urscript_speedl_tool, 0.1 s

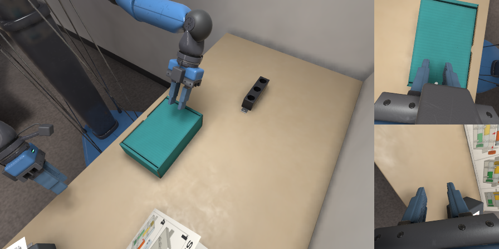R -359 507 146, 45 83 -32, 55 -54 -64, 39. L -45 464 383, -29 86 -43, -80 3 59, 28. Base. Camera 617, -2 84 54, 100 3 0

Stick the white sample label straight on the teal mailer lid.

speedl(in_tool([-0.263, 0.047, -0.005, -0.33, -0.24, 0.11]), a=5) # right
rq_move(157) # right
speedl(in_tool([0.000, 0.000, 0.000, 0.00, 0.00, 0.00]), a=5) # left
rq_move(179) # left
set_base([0.000, 0.000, 0.00])
